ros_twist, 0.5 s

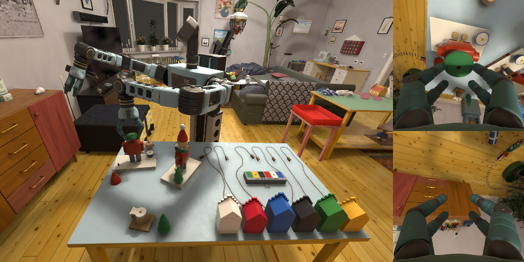R 554 -388 303, 45 -12 -88, 47 87 13, 40, tips 18 -28 131, 19 28 131, -19 27 131, -19 -27 131. L 469 29 182, 10 18 -98, -88 47 0, 47, tips 18 32 131, 19 -32 131, -19 -27 131, -19 27 131. Base. Camera 790 694 607, -66 -57 -49, -67 74 5

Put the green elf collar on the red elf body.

right_twist: {linear: {x: 0.000, y: 0.000, z: 0.000}, angular: {x: 0.00, y: 0.00, z: 0.00}}
right_gripper: {position: 0.039}
right_thumb: {thumb_x: 0.000, thumb_y: 0.000, thumb_z: 0.000}
right_index: {index_x: 0.000, index_y: 0.000, index_z: 0.000}
right_middle: {middle_x: 0.000, middle_y: 0.000, middle_z: 0.000}
right_ring: {ring_x: 0.000, ring_y: 0.000, ring_z: 0.000}
left_twist: {linear: {x: 0.000, y: 0.000, z: -0.042}, angular: {x: 0.00, y: 0.00, z: 0.00}}
left_gripper: {position: 0.032}
left_thumb: {thumb_x: 0.000, thumb_y: 0.000, thumb_z: 0.000}
left_index: {index_x: 0.000, index_y: 0.000, index_z: 0.000}
left_middle: {middle_x: 0.000, middle_y: 0.000, middle_z: 0.000}
left_ring: {ring_x: 0.000, ring_y: 0.000, ring_z: 0.000}
cmd_vel: {linear: {x: 0.000, y: 0.000}, angular: {z: 0.000}}
